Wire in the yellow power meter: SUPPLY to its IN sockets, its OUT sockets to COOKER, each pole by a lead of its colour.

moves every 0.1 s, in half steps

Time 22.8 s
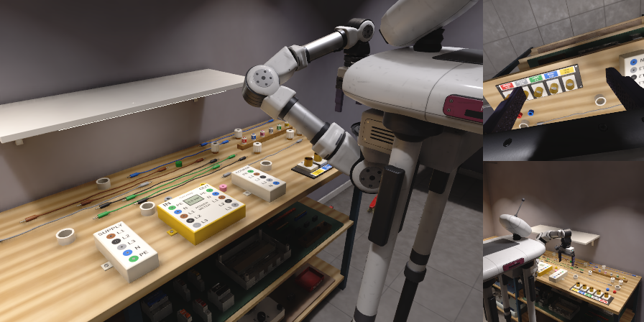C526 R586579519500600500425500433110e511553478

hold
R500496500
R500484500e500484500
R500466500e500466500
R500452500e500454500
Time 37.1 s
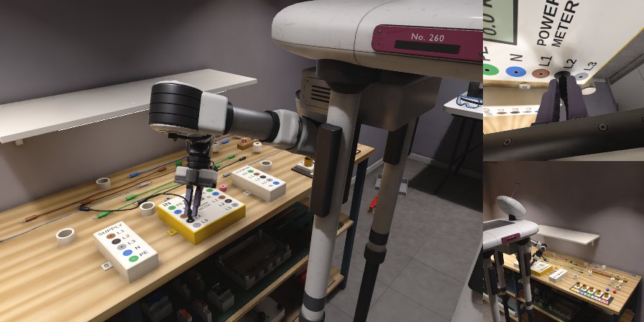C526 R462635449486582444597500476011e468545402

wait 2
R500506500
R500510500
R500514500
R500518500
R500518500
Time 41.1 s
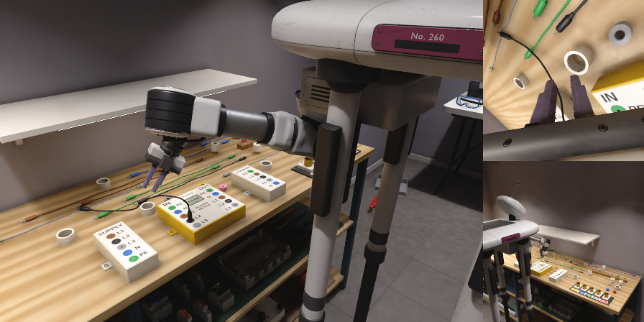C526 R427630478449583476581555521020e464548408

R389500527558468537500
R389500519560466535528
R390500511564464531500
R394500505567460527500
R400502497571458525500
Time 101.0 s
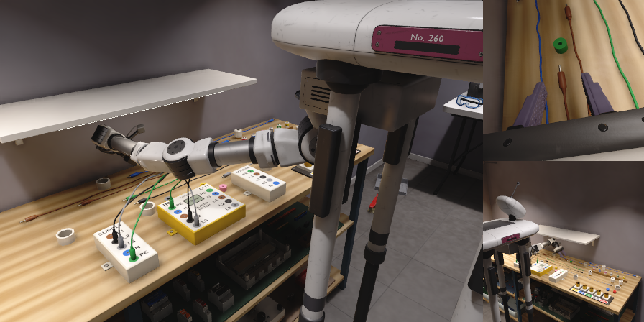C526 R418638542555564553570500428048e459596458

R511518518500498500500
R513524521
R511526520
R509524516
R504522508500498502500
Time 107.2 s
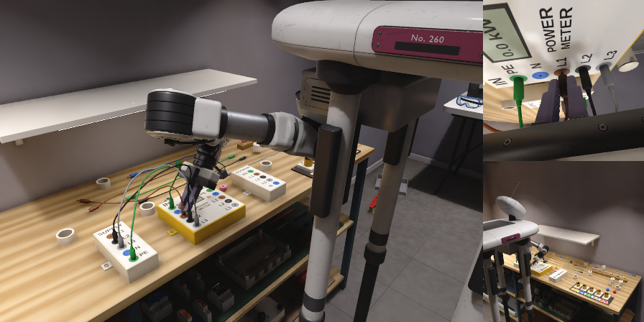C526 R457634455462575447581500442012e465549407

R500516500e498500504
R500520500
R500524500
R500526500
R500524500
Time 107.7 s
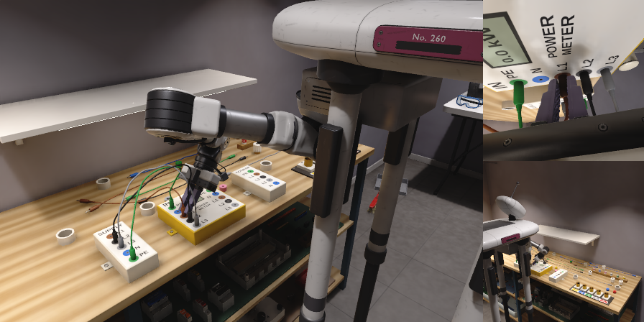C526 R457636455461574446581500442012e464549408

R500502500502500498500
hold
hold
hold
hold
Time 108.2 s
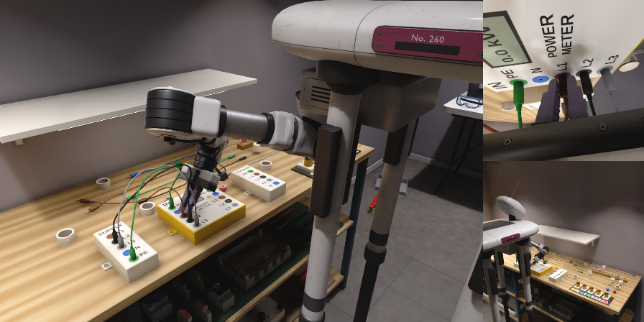C526 R457636455461575446581500442012e464549408

hold
R500500500504500498500
hold
R500498502
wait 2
R500498502500500500510
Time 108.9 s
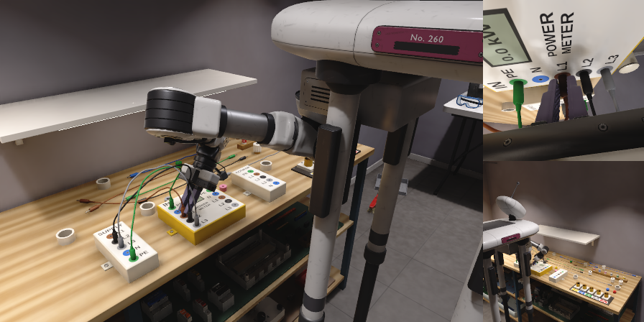C526 R456636454462576447581500442012e465548407

R500498502500500500507
hold
hold
hold
hold
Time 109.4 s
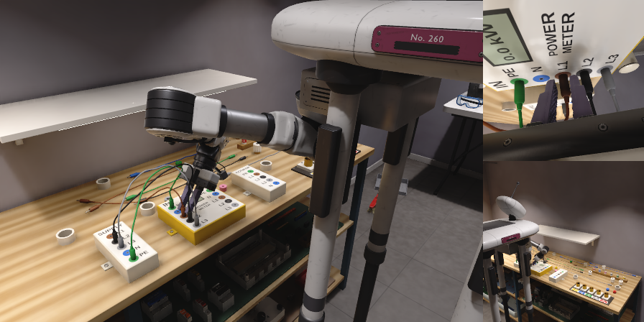C526 R456635455462576447581500442019e465548407

R504492506
R513476515
R519468529502498504500
R526472539506494508500
R524484549517488517500
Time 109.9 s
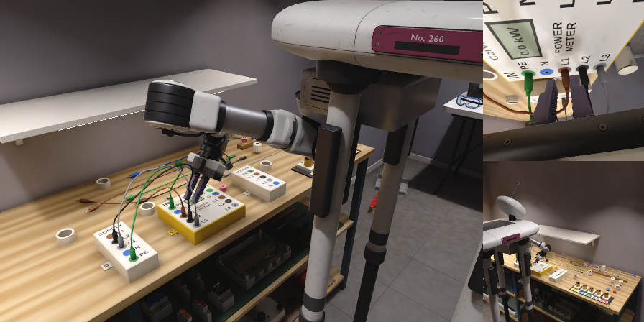C526 R460630460461576448582504443019e464546411

R519494563528478533500
R499498572538472542500
R469500575544468544500e484524537
R439500569548466544500e487526515
R415500562550466542500
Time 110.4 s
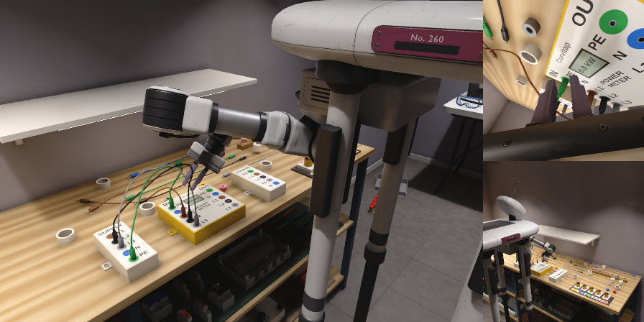C526 R456629478445575462584548474019e459551422

R398498551552468538500
R388498541554470534500
R381498534553472530500
R381500528555474525500
R379500520557476523500
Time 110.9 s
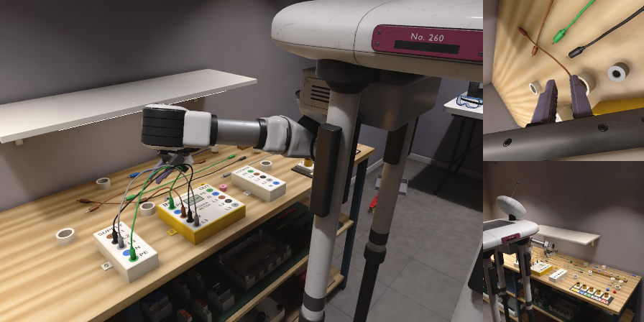C526 R424629490431570482564570531019e459558416

R378500514557476521500
R378502510559476517529
R380504508563476513500
R382506503567476511500
R386508497570474509500
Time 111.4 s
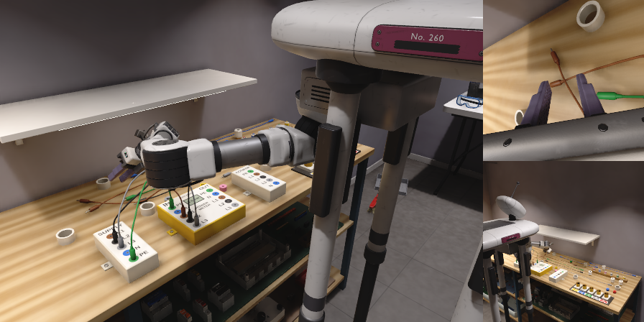C526 R393629492424565504543545578043e461574405

R400514493570474505500
R417524488568478503500
R441534487556482501500
R463542488540488500500
R482536493522494501500
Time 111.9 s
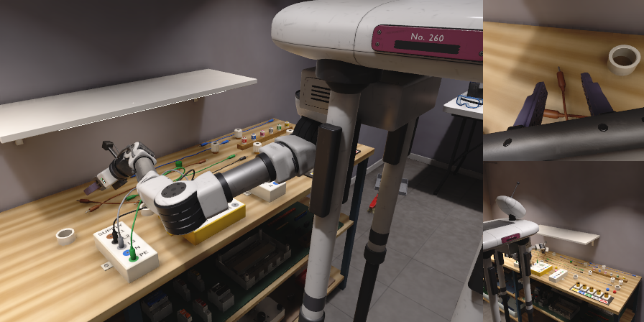C526 R376638489421558521527502596048e467596399

hold
R498504498502500500500
hold
hold
hold
R494504498500498500472
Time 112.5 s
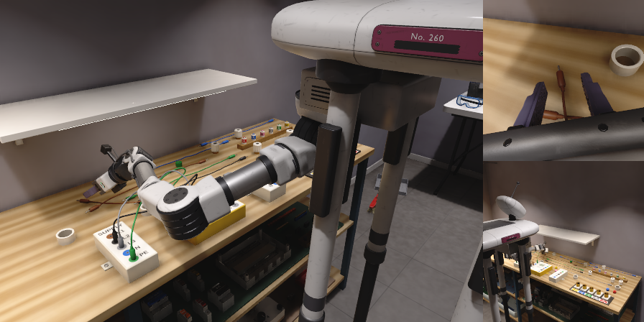C526 R376639489421558522526500596048e468599399

R484510499
R474516499500496500500
R468522499500494502500
R472524501
R480524501500498500500
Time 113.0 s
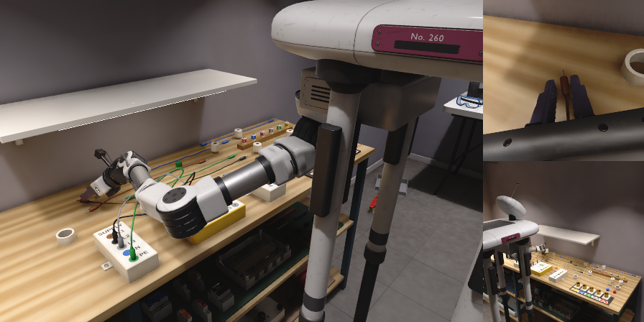C526 R370643489420557519523500597020e467601403

R488522501
R494520500
R498516500
R500510500
R500506500e498496500
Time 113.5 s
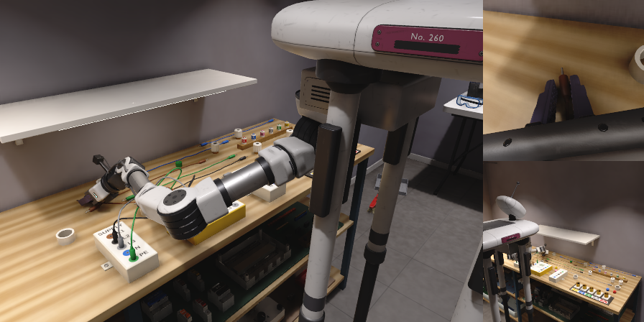C526 R368648489420557519523500597020e467603405

hold
hold
hold
R500502500500500500480
hold
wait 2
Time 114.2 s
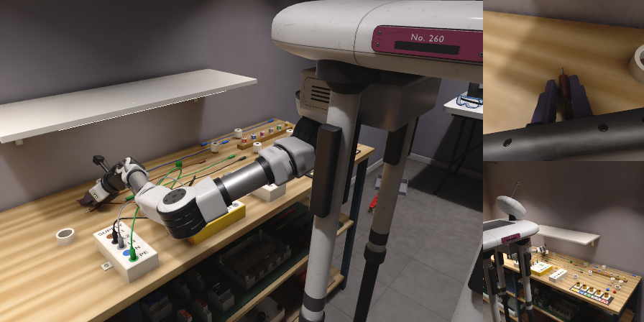C526 R368648489420557519523500597013e466603405

hold
hold
R500490492500498496500
R501468482504498490500
R504452462509498480500
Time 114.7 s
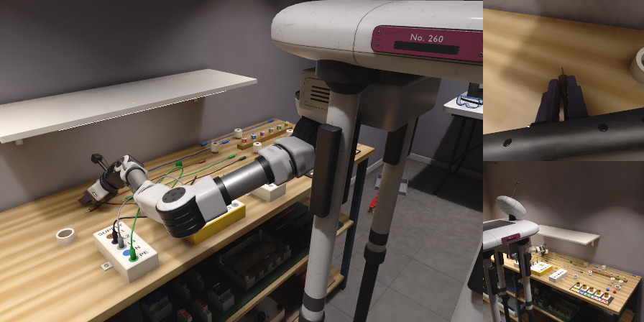C526 R368645488422559519522498598012e466601403

R509454434516496463500
R518462409522492453500
R527472393526488447500
R533478386523484445500
R535476384519482443500
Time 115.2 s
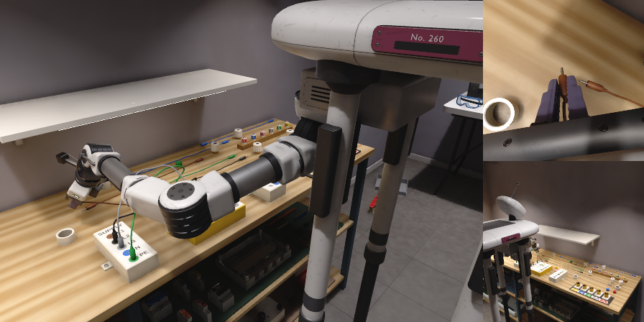C526 R374636464449582527507473596012e472590388

R537472388517480441500
R537466390515480441500
R539464392511480439500
R543460394507478438500
R548466404503478438500
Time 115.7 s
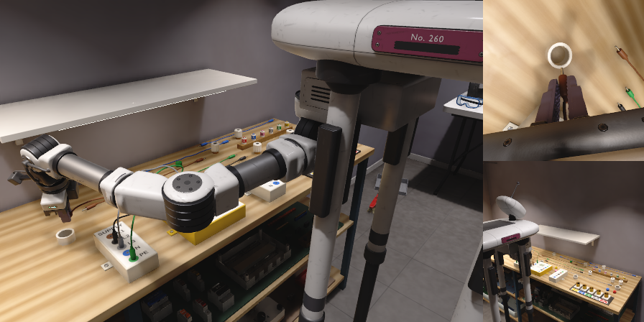C526 R384627436491594533473465590012e474582384

R552474418499480436500
R559484443497482436500
R567498477493484440500
R570510507492488448500e487498521
R573520529492490456500e496492504
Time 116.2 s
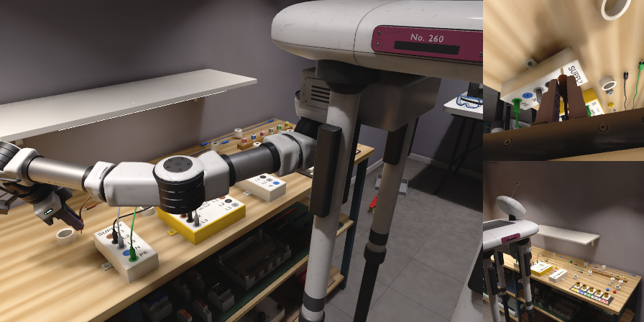C526 R400624425535587533447489584012e469577390

R566524535495494470500e504486490
R552524532497496482500e511490483
R533516522e507494486
R515510511500500498500e502494494
Re500498500
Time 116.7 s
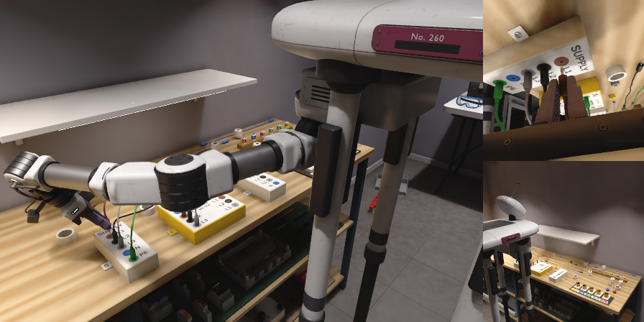C526 R411628431547582532444500583012e471575388

hold
hold
R500500500
R500506502
R500510502
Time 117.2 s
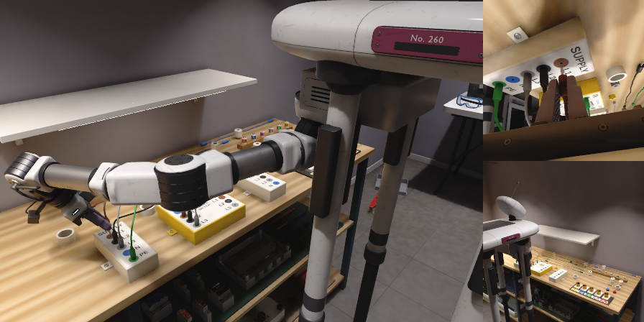C526 R411629432547582532444500583012e471575388

R500512502
R500512500
R500512500
R500512500
R500512500
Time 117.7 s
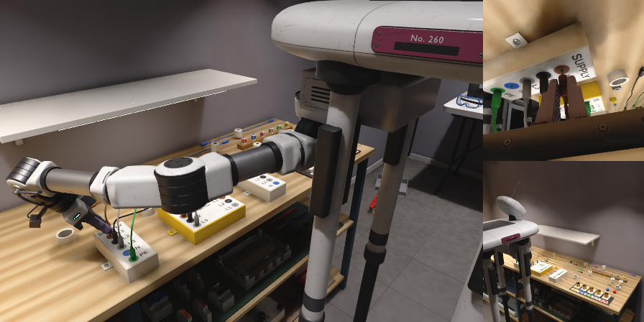C526 R411632432547582532444500583012e471576388

R500512500
R500516500
R500518500
R498516500
R498522500
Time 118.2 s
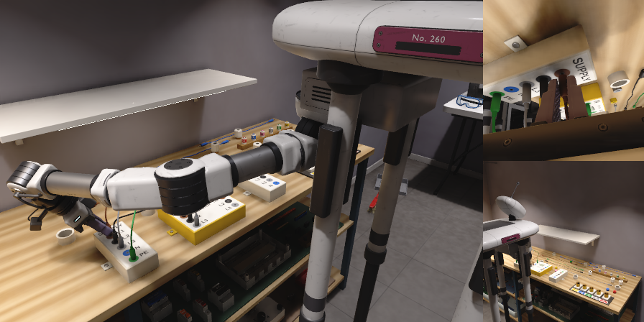C526 R411633432547582533444499583012e470577388

R500526500
R500528500
R498502500500500500500
R498496500498500500500
hold
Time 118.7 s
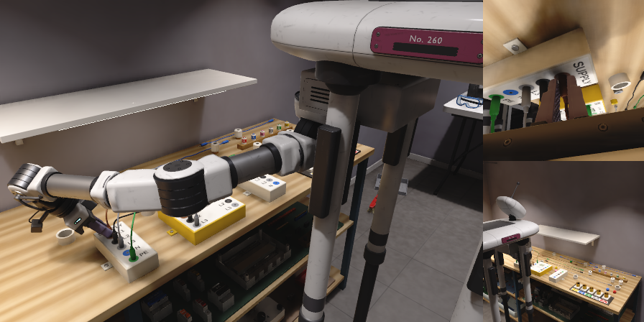C526 R411635432548582532444500583012e470578388

hold
hold
hold
R498494498
R498492498
hold
hold
R500500500
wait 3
R500500500500500500510
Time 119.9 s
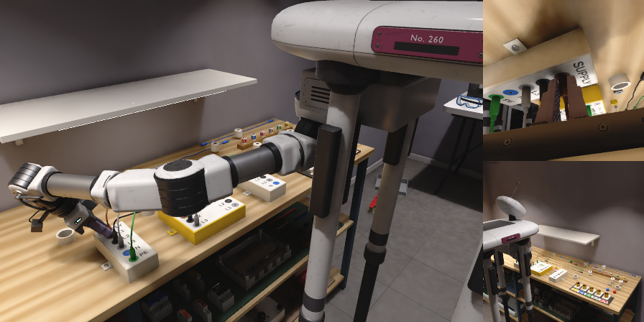C526 R411635432547582532444500583012e470578388

R500500500500500500508
hold
hold
hold
hold
R496492496
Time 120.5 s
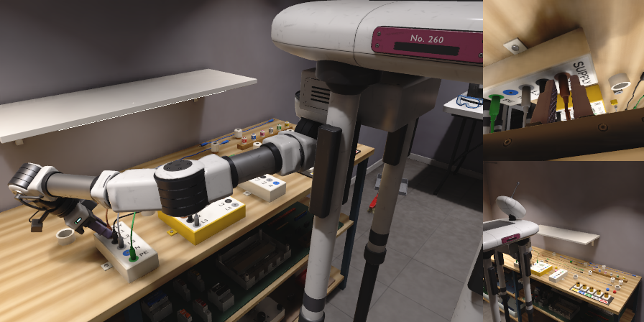C526 R411635432547582532444500583020e470578388

R485470489
R473456481498500504500
R463462474494500510500
R452478466491500518500
R436490461484502535500
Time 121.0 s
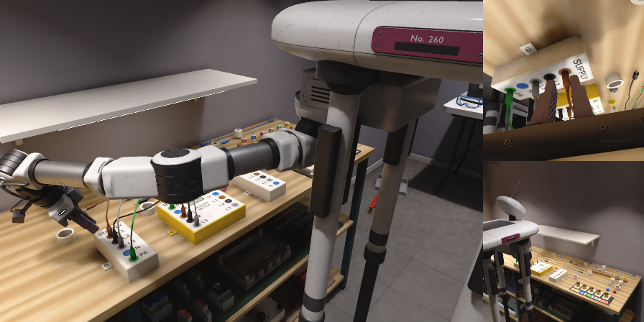C526 R404627426541586529444499583020e468573391

R426498461478502549500
R425504469477500559500
R423512484477498563500
R424518502475496565500
R425522521475496563500
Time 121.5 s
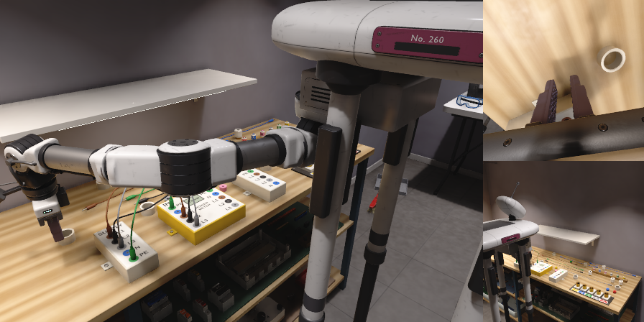C526 R384629420493599509446488583020e473565385

R426528539475496561500
R427532557475494559500
R427536577475492555500
R434534593474492547500
R449530610472490539500
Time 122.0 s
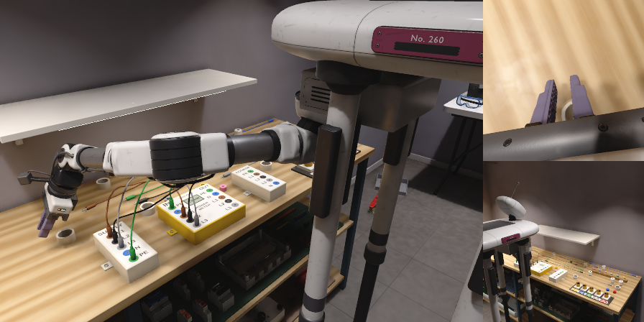C526 R365637436447583484448483584020e467564394

R467524620471490531500
R494514626471490523500
R522506623473492517500
R553498614475494513500
R572492593478494509500
